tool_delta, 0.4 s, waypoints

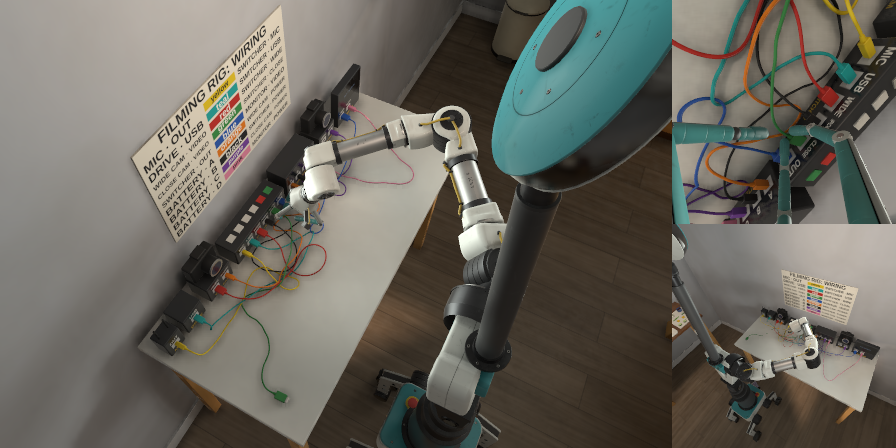R -153 1324 860, -42 88 22, -81 -48 35, 25, tips 0 -29 167, 10 10 200, -12 8 200. Base. Camera 1367, 0 85 53, 100 0 0

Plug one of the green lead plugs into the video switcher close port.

R500502500500500500506t500500500i499505503m502504502 B500500500
